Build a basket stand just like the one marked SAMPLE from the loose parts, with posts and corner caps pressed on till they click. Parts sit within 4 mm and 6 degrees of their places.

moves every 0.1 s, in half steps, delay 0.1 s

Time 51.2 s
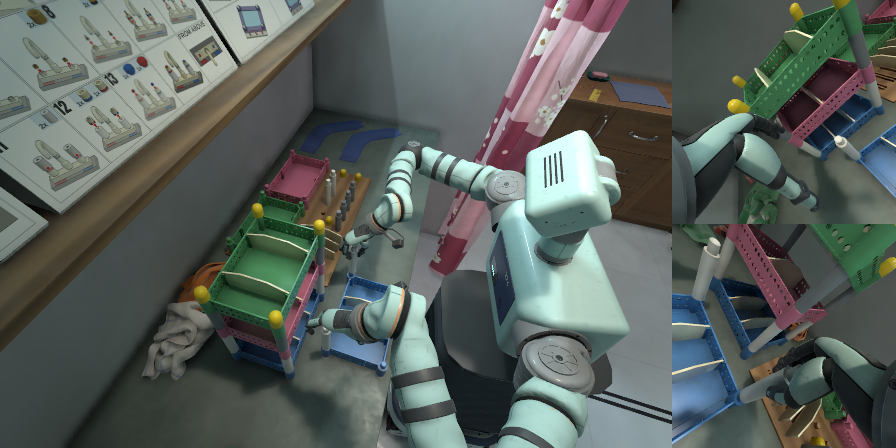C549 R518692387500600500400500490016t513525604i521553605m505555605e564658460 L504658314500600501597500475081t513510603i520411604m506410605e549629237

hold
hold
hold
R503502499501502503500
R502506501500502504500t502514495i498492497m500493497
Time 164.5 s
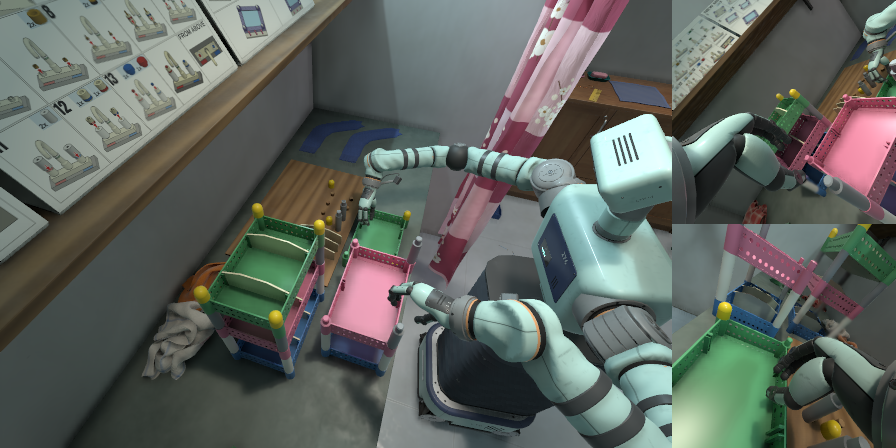C549 R533709436516596479440492420018t513524604i520555605m505555605e610670477 L537637318476596516576529442038t512486604i520435605m506435605e612616242

hold
hold
B503498504
B513492516
B526485533
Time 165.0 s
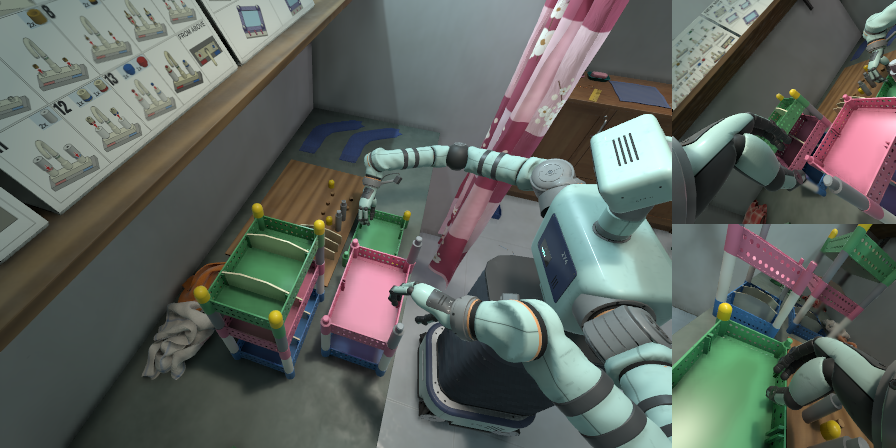C549 R533709435516596479441492420018t513524604i520555605m505555605e609670478 L537637317475596516576529442038t512486604i520435605m506435605e612616242

B537479547
B544475556
B548474560
B546475558
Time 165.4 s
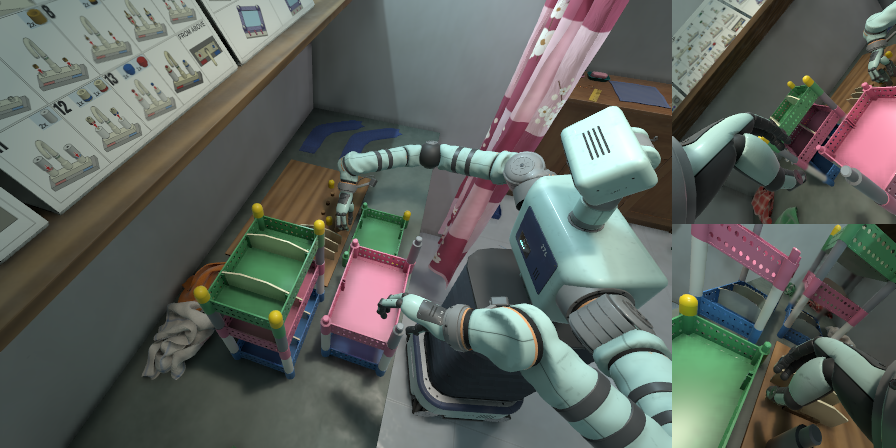C549 R510709428519596481452492413018t513524604i520555605m505555605e580670479 L530637311474596512583529453038t512486604i520435605m506435605e614616247

B539478550
B529483537
B516490520
R510492498
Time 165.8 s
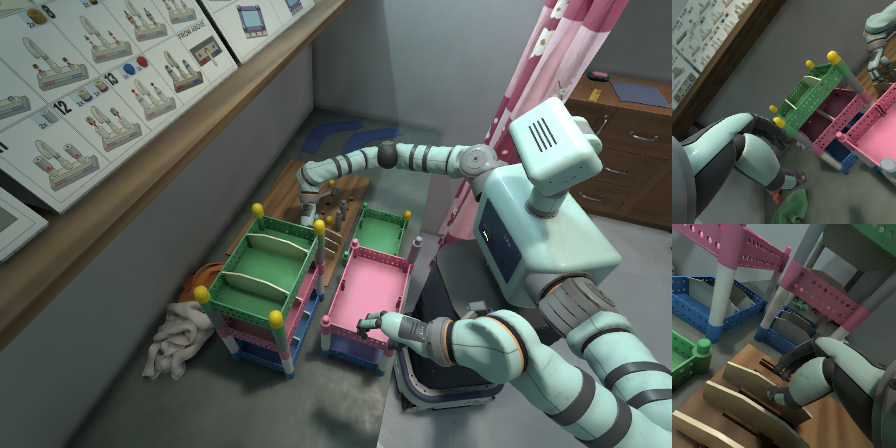C549 R485710415522596484465492406018t513524604i520555605m505555605e548670477 L522637303473596508590528466038t512486604i520435605m506435605e617616251

hold
hold
hold
hold
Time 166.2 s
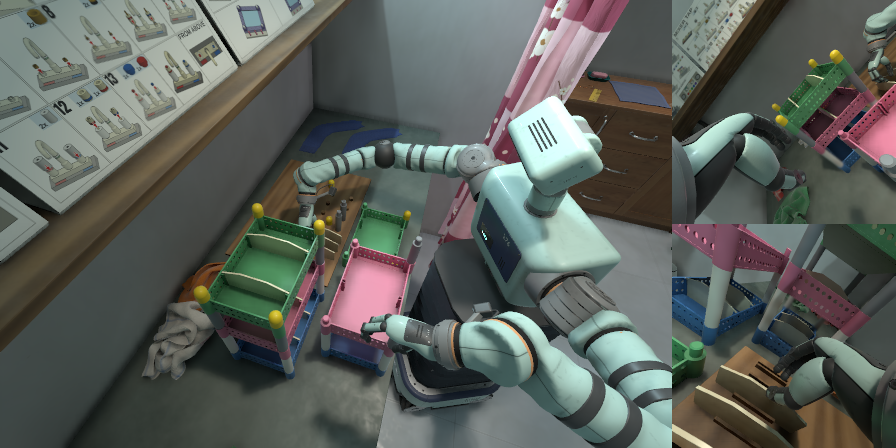C549 R485709414521596484467492406018t513524604i520555605m505555605e546670477 L524636302472596508590529467038t512486604i520435605m506435605e617616252

hold
hold
hold
hold
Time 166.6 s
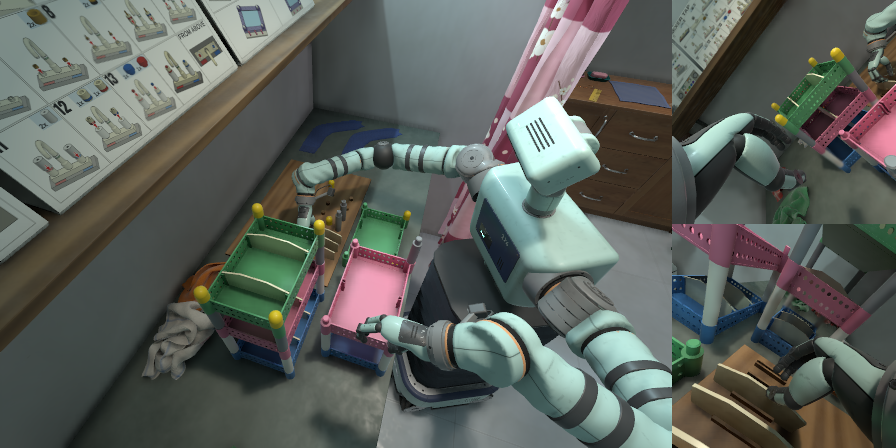C549 R484709414522596484466492406018t513524604i520555605m505555605e545670477 L522637302472596508590529467038t512486604i520435605m506435605e617616252

hold
R504508500
R506520501
R506536501
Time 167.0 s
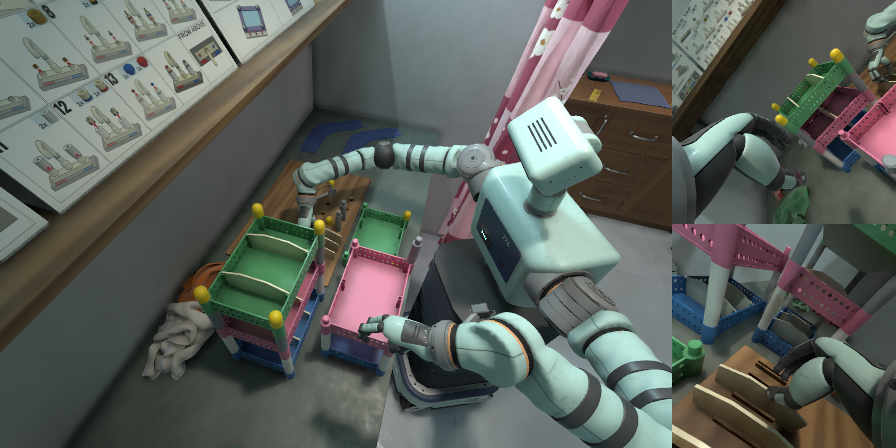C549 R485710414522596484466492406018t513524604i520555605m505555605e546670477 L523637302472596508590529467038t512486604i520435605m506435605e617616252

R505544503t500502500i500497500m500498500
R504536500t500504500i500495500m500495500
R502524501i500495500
R502510501i500495500m500495500
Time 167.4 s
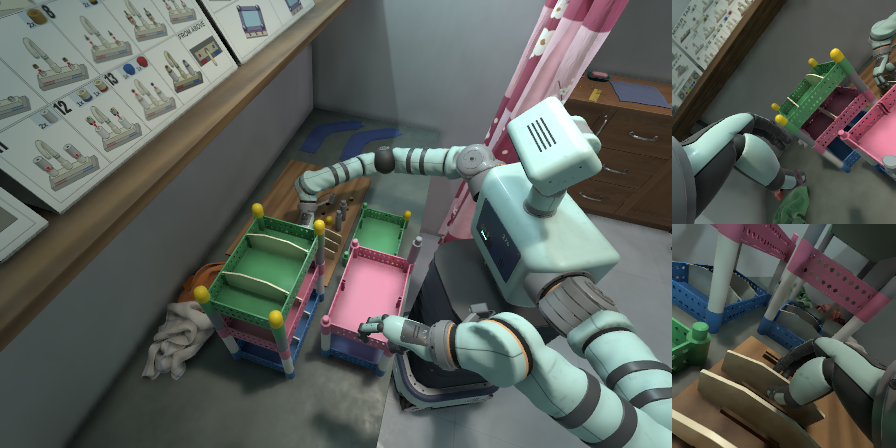C549 R486719414522596484466492406015t513525604i520552605m505553605e547675476 L523637302472596508590529467038t512486604i520435605m506435605e617616252

Rt500503500i500494500m500495500
Ri500494500m500495500
Rt499503501i500494500m500495500
Rt499503501m500495500
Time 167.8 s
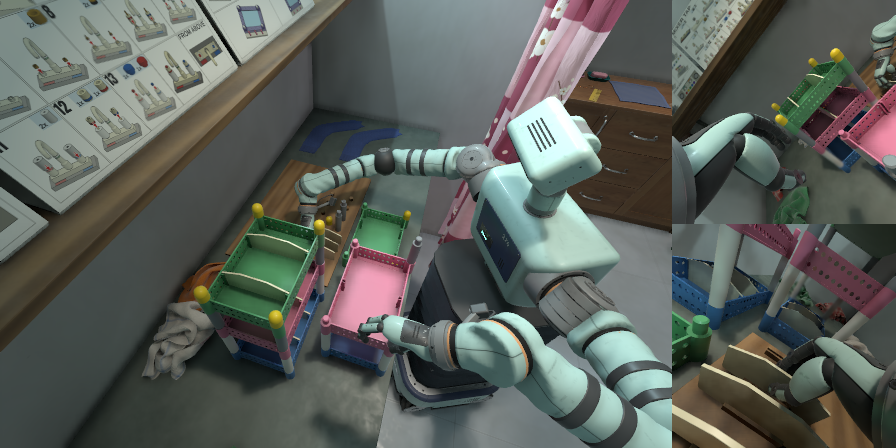C549 R486721414522596484466492406005t513529604i521546606m506547605e547676475 L523637302472596508590529467038t512486604i520435605m506435605e617616252

Rt500504500
Rt500503499i499497499m500499499
Rt501508497i498495498m499498498
R502498501t501510496i498494498m499496497
